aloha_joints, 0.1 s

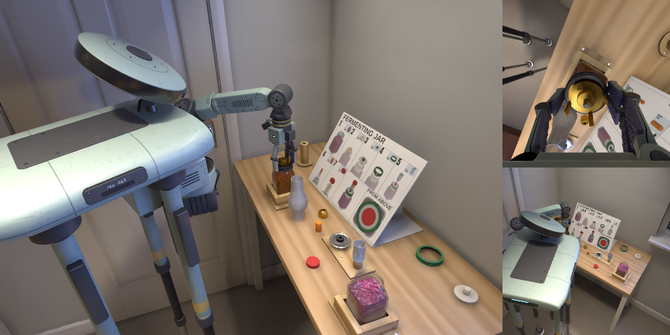R joints -66 109 65 121 60 100 -158, 580 -1 152, 0 1 -100, 99 10 0, 70. Torso joints 618. Base. Camera -134 -778 772, 51 69 -51, 77 -63 -9
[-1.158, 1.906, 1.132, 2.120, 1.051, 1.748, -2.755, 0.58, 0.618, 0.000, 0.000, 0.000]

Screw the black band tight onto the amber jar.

[-1.150, 1.869, 1.123, 2.126, 1.069, 1.768, -2.419, 0.50, 0.619, 0.000, 0.000, 0.000]
